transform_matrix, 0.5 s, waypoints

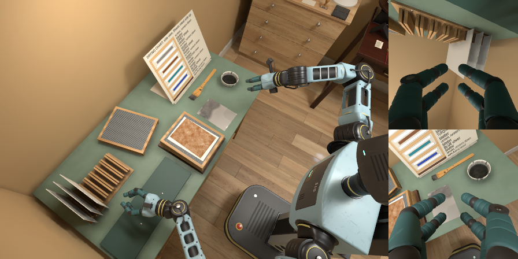R 502 -301 1051, 67 -5 -74, -38 -88 -28, 24, tips 18 -20 131, 19 20 131, -19 20 131, -19 -20 131. L 655 405 946, 91 33 -26, -38 91 -17, 15, tips 18 15 131, 19 -16 131, -19 -16 131, -19 16 131. Base. Camera 387 402 1853, 22 -40 -89, -83 -56 4
right matrix: 0.643 -0.378 0.666 0.502 -0.467 -0.883 -0.049 -0.301 0.607 -0.280 -0.744 1.051; gripper: 0.024; thumb: 0.018 -0.020 0.131; index: 0.019 0.020 0.131; middle: -0.019 0.020 0.131; ring: -0.019 -0.020 0.131
left matrix: -0.182 -0.381 0.906 0.655 -0.250 0.910 0.332 0.405 -0.951 -0.166 -0.261 0.946; gripper: 0.015; thumb: 0.018 0.015 0.131; index: 0.019 -0.016 0.131; middle: -0.019 -0.016 0.131; ring: -0.019 0.016 0.131
base: 0.000 0.000 0.000

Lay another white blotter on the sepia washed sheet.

right matrix: 0.642 -0.378 0.667 0.503 -0.468 -0.882 -0.049 -0.301 0.607 -0.280 -0.743 1.051; middle: -0.019 0.019 0.130; ring: -0.019 -0.019 0.131
left matrix: -0.168 -0.330 0.929 0.677 -0.060 0.944 0.325 0.463 -0.984 -0.001 -0.178 0.939
